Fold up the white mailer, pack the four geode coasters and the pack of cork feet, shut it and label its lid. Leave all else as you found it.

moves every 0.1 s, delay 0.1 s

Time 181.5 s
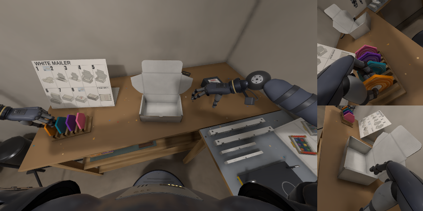C552 R558605341481598508409480536096t515488623i524606624m506607625r490541566l478539560e630562264 L354623318513599504405514473019t515470624i524436625m506436625r490460566l479461560e363576247 E501552

Lt500496500i500505500m500504500
Lt500496500i500505500m500504500
Lt500496500i500505500m500504500
Lt500495500i500505500m500505500
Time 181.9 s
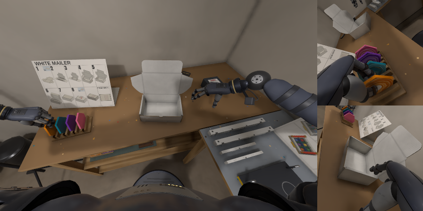C552 R558605341481598508409480536096t515488623i524606624m506607625r490541566l478539560e630562264 L354623318513599504405514473008t515465625i524443626m506442625r490460566l479461560e363576247 E501552

Lt500497500i500502500m500505500
Lt500500499i499500500m500505500
Lt500493498i499504499m500502499r500500499l500500499
Lt501485495i498507497m499504497r500500497l500500497
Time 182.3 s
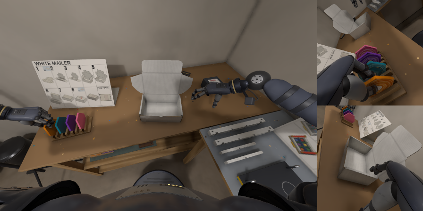C552 R558605341481598508409479536096t515488623i524606624m506607625r490541566l478539560e630562264 L354623318513599504405514473006t515465625i524444626m506445626r490460566l479461560e363576247 E501552

Lt502480493i498510496m499506496
Lr500500497l501500497
L500492500m500507496r500500497
L500479500r500500497l501499498e496487497
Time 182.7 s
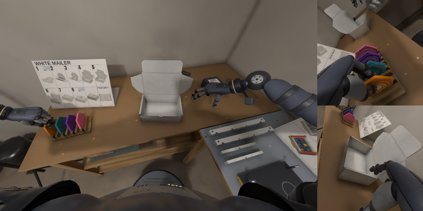C552 R558605341481598508409480536096t515488623i524606624m506607625r490541566l478539560e630562264 L354623318513599504405514473003t515463624i524445625m506444625r490460563l479461556e363576247 E501552

L500466500r500500497l500500498
L500456500
L501453500r500499497l500500498
L500454500
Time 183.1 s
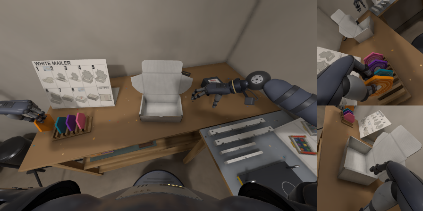C552 R558605341481598508409480536096t515488623i524606624m506607625r490541566l478539560e630562264 L354607318513599504405514473003t515463624i524445625m507444625r490460559l479461554e361569246 E501552

L507462501
L520474505500501499500r500499498l500499498
L536486510500502499500e500500498
L551495514500503499500e501505499
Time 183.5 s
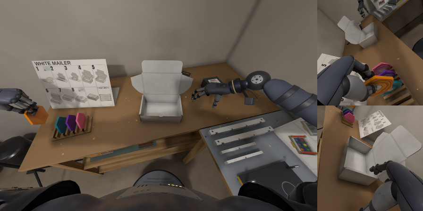C552 R558605341481598508409480536096t515488623i524606624m506607625r490541566l478539560e631562264 L360593319514599504404514474003t515463624i524445625m507444625r490459557l479459552e360564246 E501552

L560500516500503498500r499498499l500499499e501506502
L562501517501504498500
L562501517501504498500
L562501517501503498500
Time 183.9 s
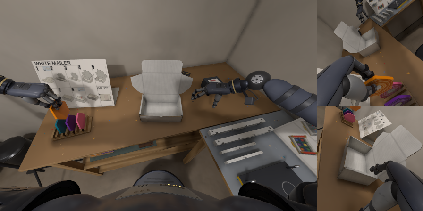C552 R558605341481598508409480536096t515488623i524606624m506607625r490541566l478539560e630562264 L388593327515599503403516480003t515463624i524445625m507444625r490457556l478458550e361566248 E501552

L563501517501503497500
L563500518501504497500
L563501518501504498500
L563501518501503498500
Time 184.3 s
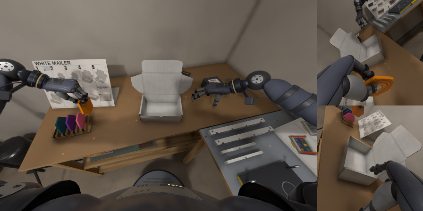C552 R558605341481598508409480536096t515488623i524606624m506607625r490541566l478539560e630562264 L412593333518598502403518485003t515463624i524445625m507444625r490457556l478458550e364573257 E501552

L563501517500503498500
L562500517500504498500
L562500517501504498500
L562501517501503498500
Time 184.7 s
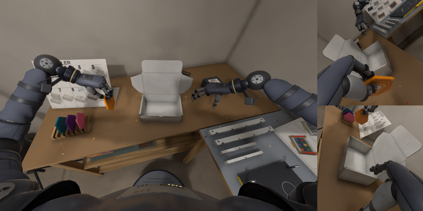C552 R558605341481598508409480536096t515488623i524606624m506607625r490541566l478539560e630562264 L439593340520598501403520490003t515463624i524445625m507444625r490457556l478458550e374583274 E501552

L562501517501503498500
L562501517501504498500
L562502517501504498500
L561504516501503498500
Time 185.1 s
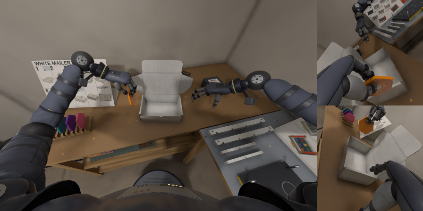C552 R558605341481598508409480536096t515488623i524606624m506607625r490541566l478539560e630562264 L466594347522597500403522496003t515463624i524445625m507444625r490457556l478458550e390589290 E501552

L558509513501503496500
L555517510501503494500
L551527506501502492500
L546536503501502489500
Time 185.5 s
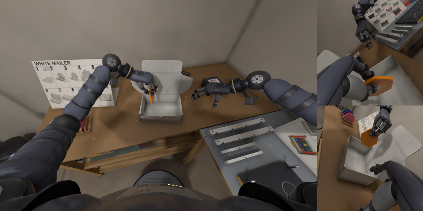C552 R558605341481598508409480536096t515488623i524606624m506607625r490541566l478539560e630562264 L491599352528596499404528501003t515463624i524445625m507444625r490457556l478458550e407592300 E501552

L543543500500502487500
L542547498500501487500
L533538498500501490500
L516520499501500495500
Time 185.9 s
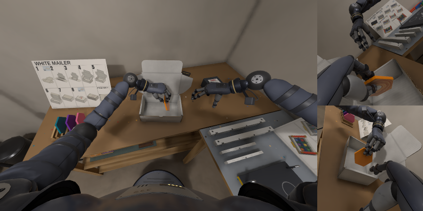C552 R558605341481598508409480536096t515488623i524606624m506607625r490541566l478539560e630562264 L510617351544590498410544503003t515463624i524445625m507444625r490457556l478458550e420604297 E501552

hold
hold
hold
Lt503483494
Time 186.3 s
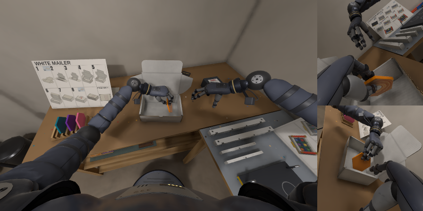C552 R558605341481598508409480536096t515488623i524606624m506607625r490541566l478539560e631562264 L512619351547588499412547503003t515463624i524445625m507444625r490457556l478458550e423607295 E501552

L500501500500500499500
L501507500500500497500
L503513500500500494500
L503516500500500493500
